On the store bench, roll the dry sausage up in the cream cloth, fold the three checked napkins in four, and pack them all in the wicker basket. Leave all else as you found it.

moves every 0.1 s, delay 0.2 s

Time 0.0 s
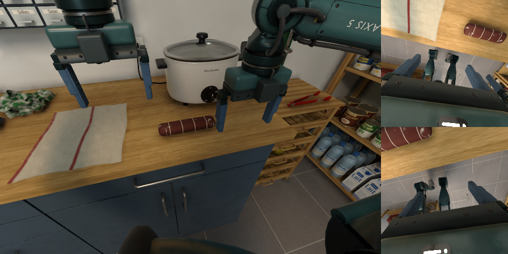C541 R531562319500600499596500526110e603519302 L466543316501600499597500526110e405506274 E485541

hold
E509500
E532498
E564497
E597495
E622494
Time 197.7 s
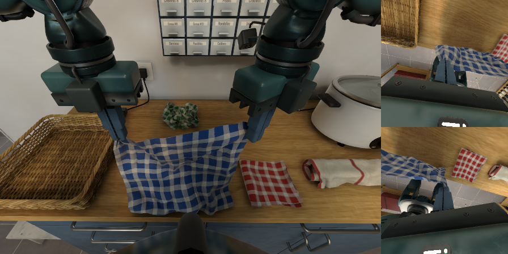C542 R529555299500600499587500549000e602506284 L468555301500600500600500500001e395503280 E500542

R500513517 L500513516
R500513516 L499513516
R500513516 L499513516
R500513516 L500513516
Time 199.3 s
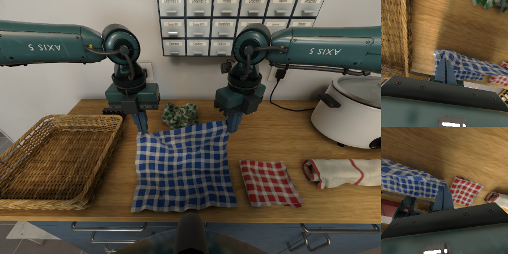C542 R529580330500600499587500549000e595520296 L468579332500600500600500500001e403515294 E500542

R500508510 L500508510
L500503503
hold
hold
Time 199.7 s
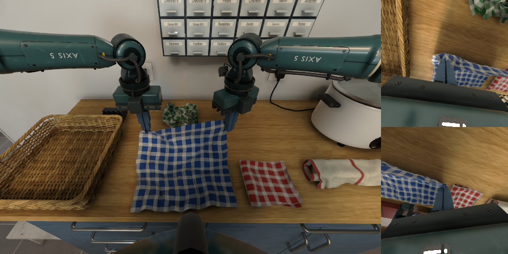C542 R529584335500600499587500550000e593522297 L468584337500600500600500500001e405518295 E500542

hold
hold
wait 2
R501501492500498500500 L502501490
R502502483500497500500 L503503481
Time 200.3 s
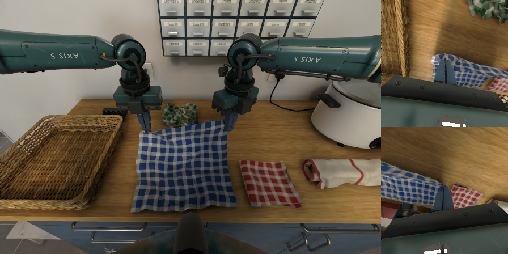C542 R529584335500600500587500550000e593522298 L468584338500600500600500500001e405518296 E500542

R502502479500497500500e509496494 L504503477e495495495
R502503480500496500500 L504503477500500500500
R502504481500496500500 L503504477
R502505481500496500500 L503506478
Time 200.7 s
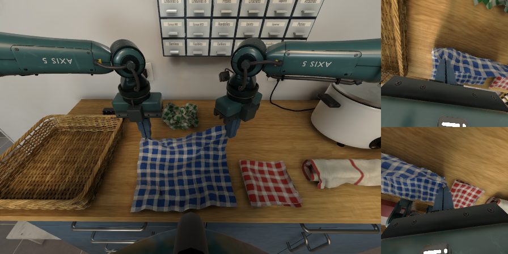C542 R530585329500600500585500553000e596522296 L470585330500600500600500500001e403517294 E500542

R501507481500495500500 L502508478
R501510482500493500500 L501510478
R500511483500492500500 L501511479
R500512483499492500500 L501512479
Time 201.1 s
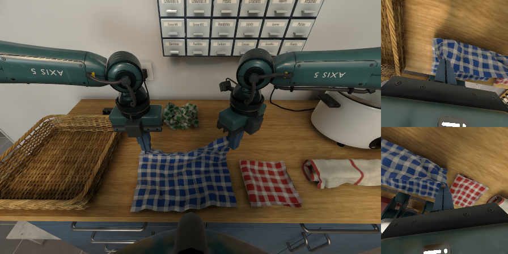C542 R530588319500600500580500561000e600523294 L470588319500600500600500500001e401517292 E500542

R500513483499492500500 L500512480
R500513485500493500500 L500512481499500500500e499501499
R500512486500493500500 L500513483
R500512488500494500500e501502500 L500512485
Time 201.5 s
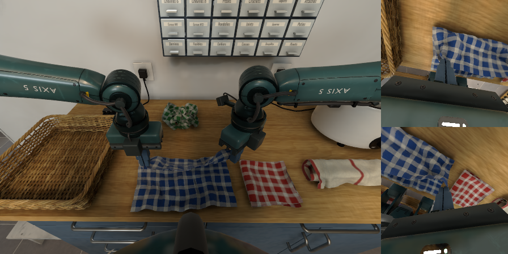C542 R530593313500600500573500569000e601525293 L471593311500600500600500500001e399518292 E500542

R500512489500494500500 L500512486
R500512490500494500500 L500512487
R500513490500495500500 L500512487
R500512491500495500500 L500512487
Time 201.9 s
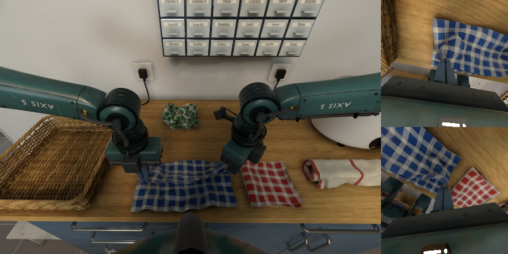C542 R530598307500600500566500575000e602526293 L471598305500600500600500500001e399519292 E500542

R500512490500494500500 L500512487
R500512491500494500500 L500512488
R500511492500495500500 L500511490
R500511493500496500500 L500511491
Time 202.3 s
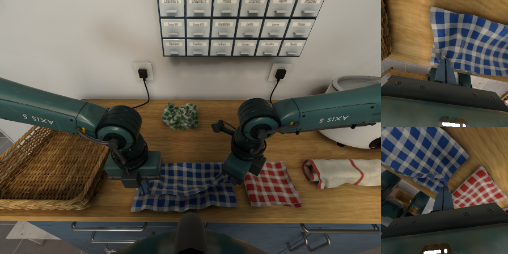C542 R530603303500600500559500581000e602529293 L471604299500600500600500500001e400521293 E500542

R500510494500496500500 L500510492
R500510494500496500500 L500510492
R500510495500497500500 L500509493
R500509495500497500500 L500509494
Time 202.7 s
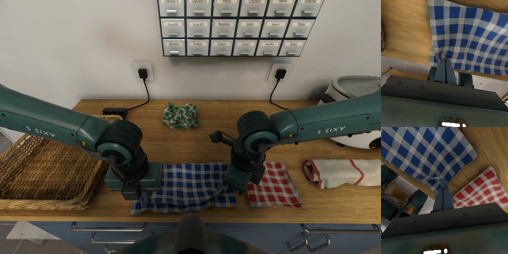C542 R530608300500600500554500584000e602532294 L471608295500600500600500500001e400524294 E500542

R500508496 L500508495
R500507497 L500507495
R500507497 L500506497
R500506498 L500505498e502500501
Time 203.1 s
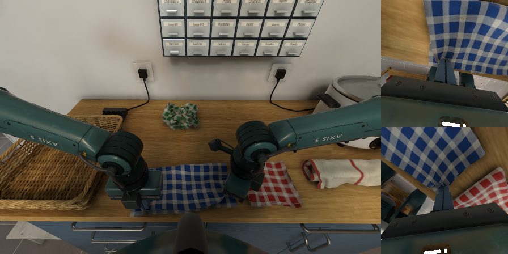C542 R530612298500600500551500586000e602534294 L471612292500600500600500500001e401526295 E500542

R500503499e498498501 L500503499
Re497496501 L500501500
R500500500
hold
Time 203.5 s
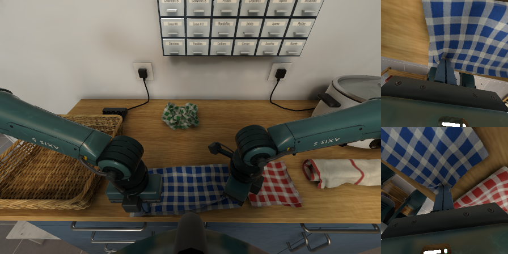C542 R530614297500600500551500586000e601535295 L471614292500600500600500500001e402527296 E500542

hold
L500502499
L500504498
R500501500
R500501500500499499510 L500501499500500500510
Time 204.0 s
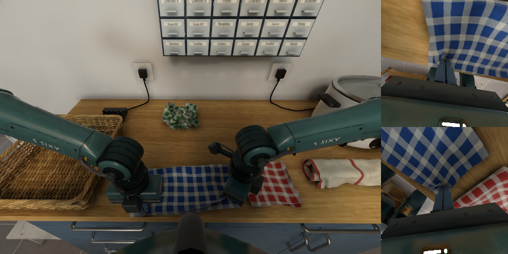C542 R530614297500600500551500586000e601534295 L471615291500600500600500500001e402527296 E500542

R500501500500499499506 L499502500500500500507
R500500500500500500504 L497501500500500500504
R500500499 L496501500
R500500499500500500503 L496502500500500500507
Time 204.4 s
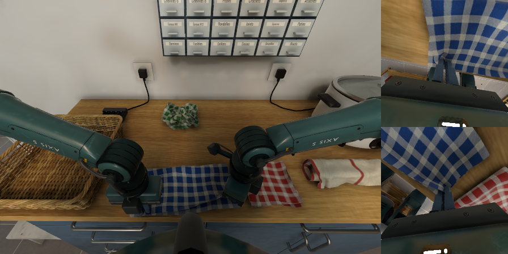C542 R530614297501600500550500586005e601534295 L470615291500600500600500500008e402527296 E500542

L496501500
R499500500500500500503 L496501500500500500505
L496502500
R500500499500500500503 L496501499500500501507
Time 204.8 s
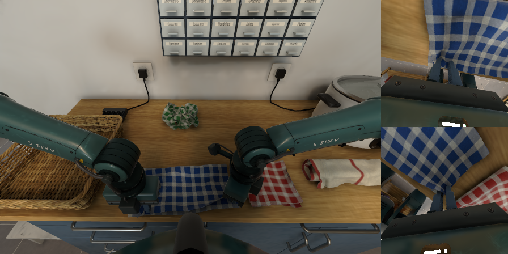C542 R530614297500600500550500586012e601534295 L469615291500600500600500500022e400527295 E500542

R500500499 L495501499
R500500499500500500503 L496501500499500500505
L496501500
R500500499 L497501500500500500500
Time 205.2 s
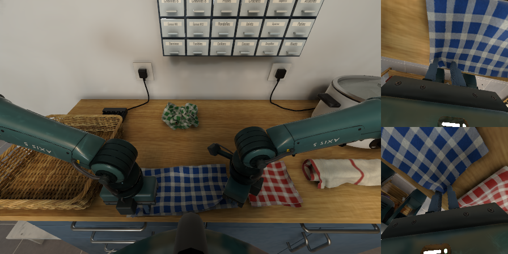C542 R530614297500600500550500586018e601534295 L467615291500600500600500500034e398527294 E500542

R500500496
R500500492
R501501490
R501501490
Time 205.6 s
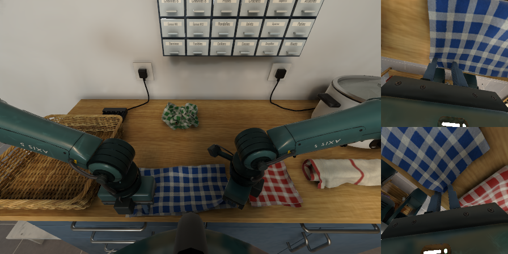C542 R530614295500600500550500586018e601534295 L466615291500600500600500500034e398527293 E500542

R501500491
R500499491
R500495494 L499497500
R500491498 L499492500
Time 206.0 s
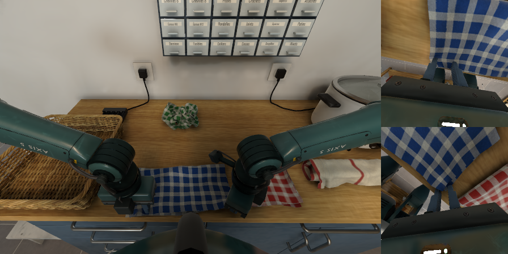C542 R531614291500600500550500586018e601535295 L466615291500600500600500500034e398527293 E500542

R500488500 L500489500
R500488500 L501489500
R500488500 L500489501
R501488500500501500500 L499488501
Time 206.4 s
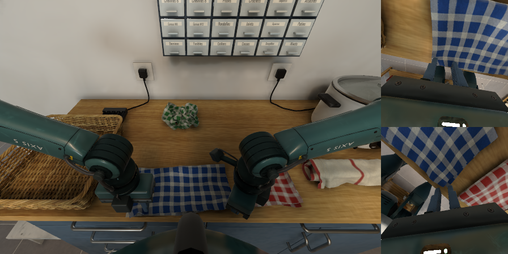C542 R531610290500600500550500586018e602533294 L466611291500600500600500500035e397526292 E500542

R504489503500507500500 L496488502
R508489506500513500500 L492488504
R511490507500516500500 L490487505
R511490506500517500500 L489487506
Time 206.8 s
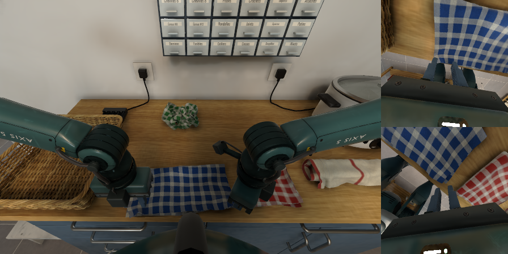C542 R532605291500600500556500583018e603530293 L465606292500600500600500500035e395523290 E500542

R511489506500517500500 L489488506
R511489507500516500500 L489488506
R511490507500516500500e510493489 L489487506500500500500e490494487
R511490506500516500500 L490487506e492494488
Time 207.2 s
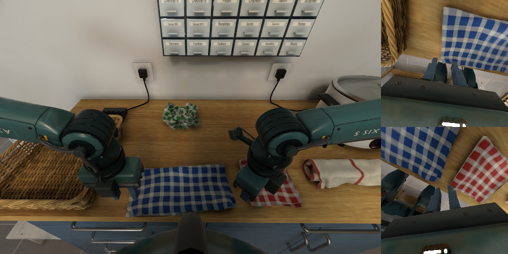C542 R537600294500600500575500566018e609528288 L460600294500600500600500500035e390521285 E500542

R511489506500516500500 L490487506e491496488
R510490507500516500500 L489488506e491498488
R511490507500516500500 L489488506
R511489506500516500500 L489487506
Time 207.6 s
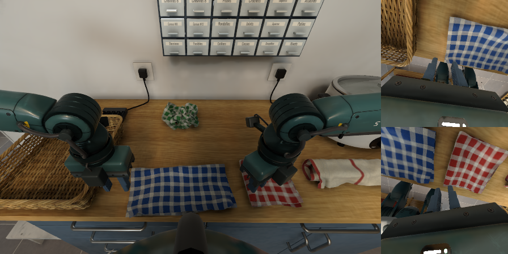C542 R542595297500600500590500543018e614526282 L455594297500600500600500500035e384519278 E500542

R511489506500517500500 L490487506
R510490506500515500500 L491488505
R506494504500509500500 L494493503
hold
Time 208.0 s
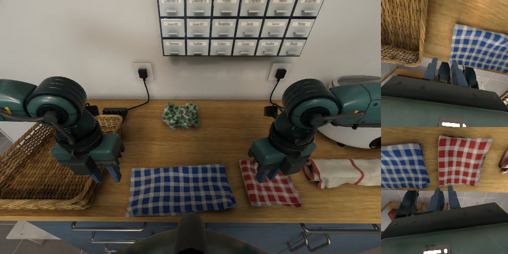C542 R547590300500600500598500519018e617525278 L450588300500600500600500500035e381519273 E500542

hold
hold
R513499511500503500505 L506511503500498500503
R526497522500507500510 L512522506500496500506
R532497527499508500500 L515527507500496500500
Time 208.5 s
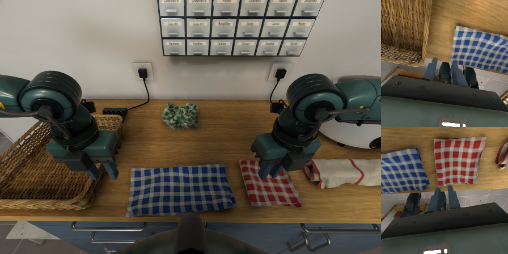C542 R547590300500600500599500517018e618525277 L450588300500600500600500500035e380519272 E500542

R531496527500507500505 L514527507500495500503e516504521
R530496526500507500500 L513526507500495500500
R528496524500507500500e505500492 L513523507500496500500
R518498515e502498496 L508515504
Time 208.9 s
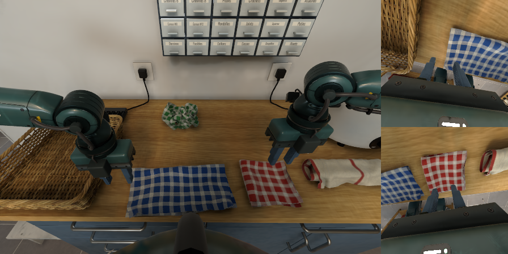C542 R561588312500600500600500505033e623528270 L456600303500600500600501507044e388521283 E500542

R506499505
L500500499
hold
L501502501
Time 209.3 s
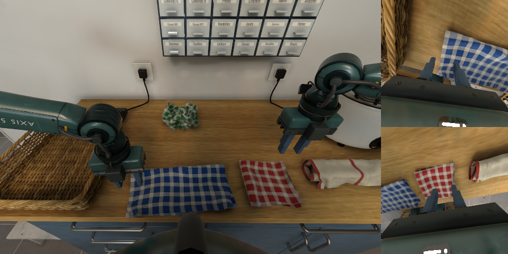C542 R567588317500600499600500500033e624528269 L459605305500600500599501510044e391523286 E500542

R500500500500501500500 L502512501
L503522500
L502519500
L500513500
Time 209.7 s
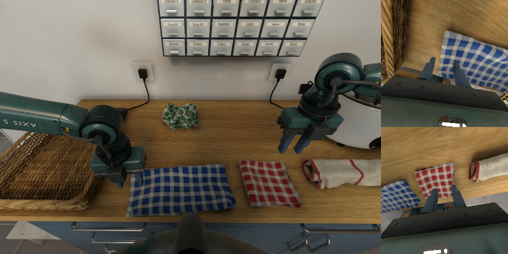C542 R567588317500600500600500499033e624527269 L459608305500600500600500510044e391524287 E500542

R500500500 L500509500
L500508500
L500505500
hold
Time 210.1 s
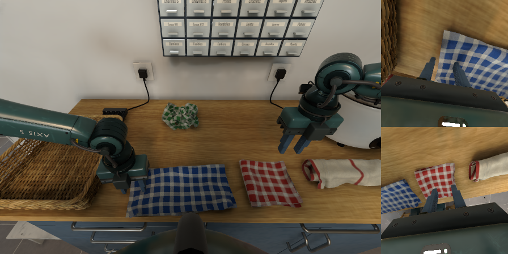C542 R567588317500600500600500499033e624527269 L460615305500600500600500510044e393528290 E500542

L500502500500499500500
hold
hold
L501502500500500501496
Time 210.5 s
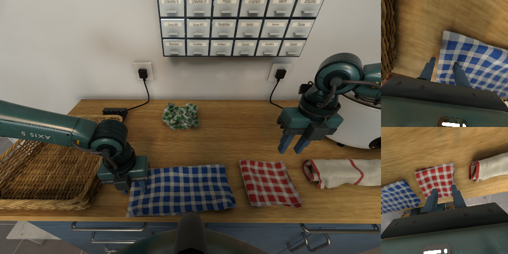C542 R567588317500600500600500499033e624528269 L460615305500600500599500510043e393528290 E500542

L502502500500500501491
L502502500
L501502500500500500495
L502502500
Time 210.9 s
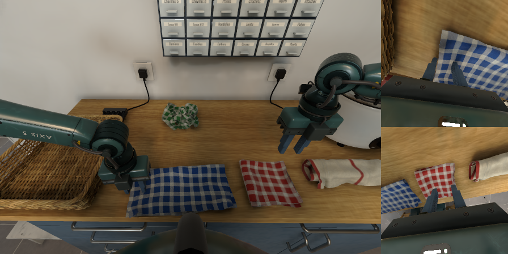C542 R567588317500600499600500499033e624527269 L461615305500600500599500510034e393528290 E500542

L502502500499500501495
L502502500
L502502500500500500494
L502503500
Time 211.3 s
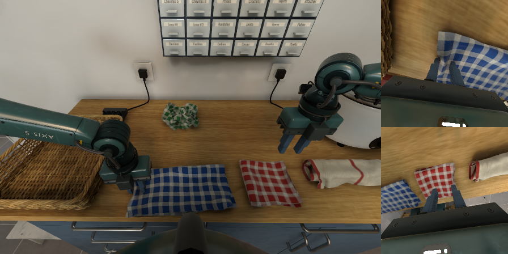C542 R567588317500600500600500499033e624528269 L462615305500600500599500510025e394528291 E500542

L502502499500500500495
L503502500
L502503500499500501496
L502503500
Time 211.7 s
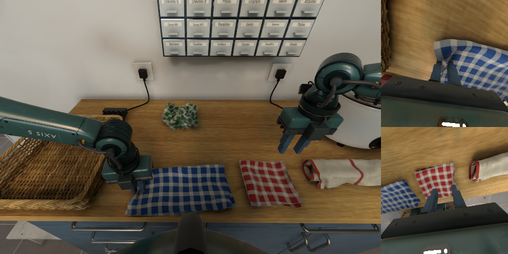C542 R567588317500600500600500499033e624527269 L463615305501600501599499510014e395528291 E500542

L502503500500500500497
L503503500
L502503500
L502503500
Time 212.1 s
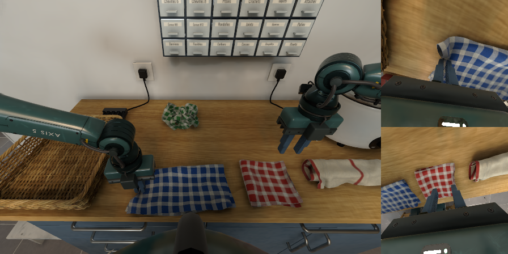C542 R567588317500600500600500499033e624527269 L464615305500600500599500510006e396528293 E500542

L503503500
hold
hold
hold
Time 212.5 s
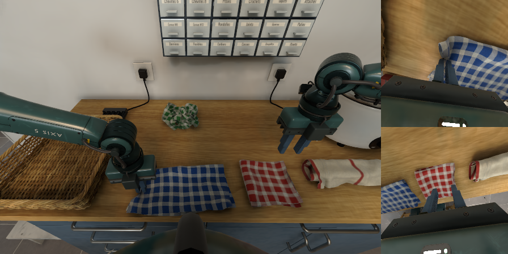C542 R567588317500600500600500499033e624528269 L465615305500600500599500510006e397528293 E500542

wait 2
L501496500
L502490500
L503487501500500500495
L503486500e503489499
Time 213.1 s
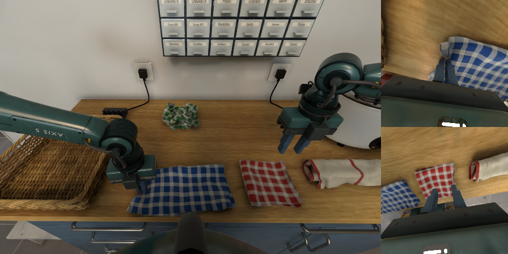C542 R567588317500600499600500499033e624527269 L465614305500600500599500510005e397528293 E500542

L502485500
L502486500
L501492500
hold
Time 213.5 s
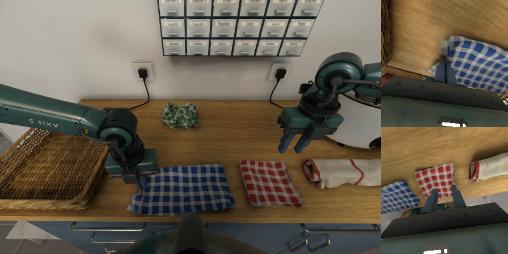C542 R567587317500600499600500499033e624527269 L467608305500600500599500510002e397523292 E500542

L500500500
hold
L501498500
L506491501500500502500
L511484501500500504500
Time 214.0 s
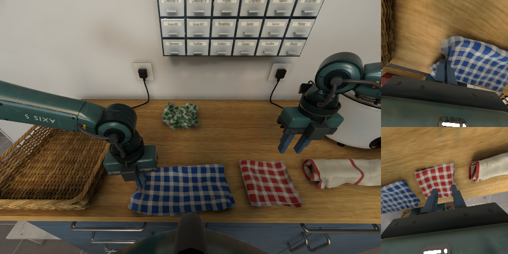C542 R567587317500600500600500499033e624527269 L467606305500600500599500510002e397523292 E500542

L514482501500500505500
L515483501499500505500
L515486501499500505500
L516488502500500504500
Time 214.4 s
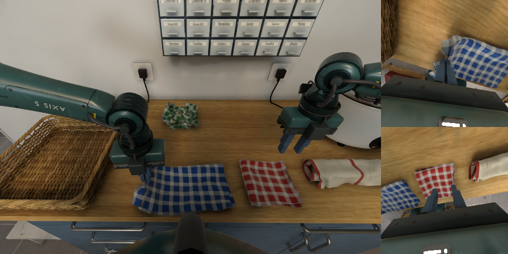C542 R567587317500600499600500499033e624527269 L472599306495600500599505510002e403519294 E500542

L517490502500500504500
L517492501500500504500
L518493501500500503500
L518494501500500503500
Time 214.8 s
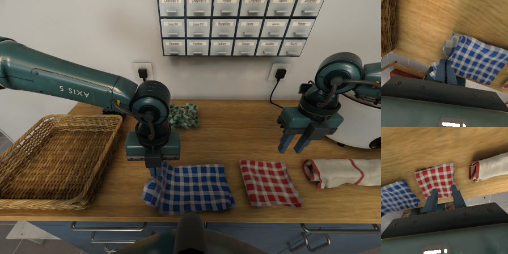C542 R567587317500600499600500499033e624527269 L480594306487599499599513510002e415514299 E500542

L518495501500500504500e526494506
L519497501499500504500e528496506
L520499502499500504500e527497505
L520500502500500504500e527500505
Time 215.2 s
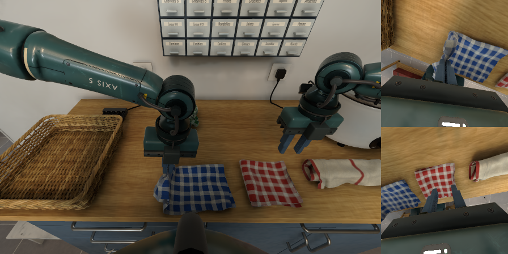C542 R567587317500600500600500499033e624527269 L487592306483598499598517510002e423513301 E500542

L519500502500500504500e527501504
L519501501500500503500
L519504501500500503500
L519506501500500504500
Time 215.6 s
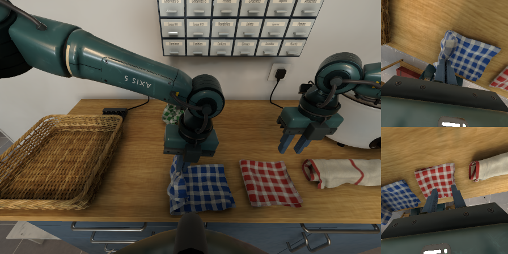C542 R567587317500600499600500499033e624527269 L496592307477597498597523510002e435513304 E500542

L519507501500500504500
L518508501500500504500
L518509502500500504500
L518510502500500504500
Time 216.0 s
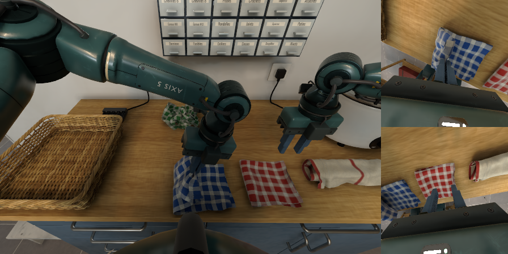C542 R567587317500600499600500499033e624527269 L505594307471596497595529510002e447515305 E500542

L517512501500500504500
L517514501500500504500
L516516502500500504500
L515518501499500504500
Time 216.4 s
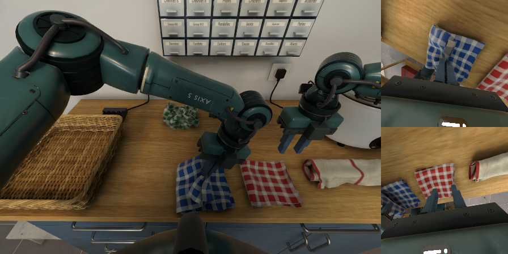C542 R567587317500600500600500499033e624527269 L512599307465594497593535510002e459520304 E500542

L514519501499500503500
L512519501500500503500
L507512500
L502504500
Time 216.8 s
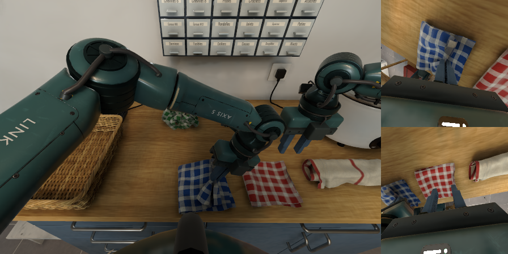C542 R567587317500600499600500499033e624527269 L519607307460592495591540510002e469527303 E500542

hold
hold
hold
L501501500500500499510
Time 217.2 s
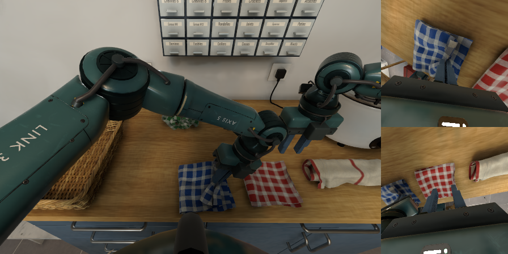C542 R567587317500600499600500499033e624527269 L520609307460591496591541510002e472530302 E500542

L502501500500500497514
L502501500500500497500
L502502500501500497510
L502502500501500497500
L503502500500500496500
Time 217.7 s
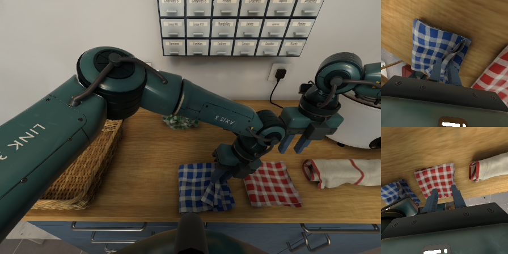C542 R567587317500600499600500499033e624527269 L521609308462593496592538510016e471529303 E500542

L504503500500501493500
L505504500501501491500
L506503500501500489500
L507503500501500489500
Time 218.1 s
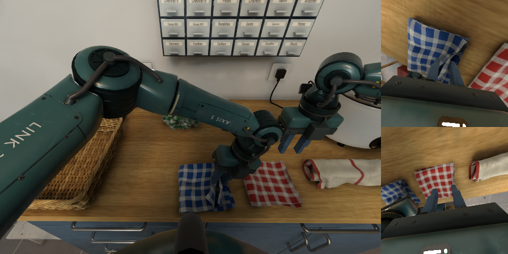C542 R567587317500600499600500499033e624527269 L522611308469595497595531510024e469529304 E500542

L508503500501500490500
L510503500501500491500
L510502500501500492500
L510501501501500493500
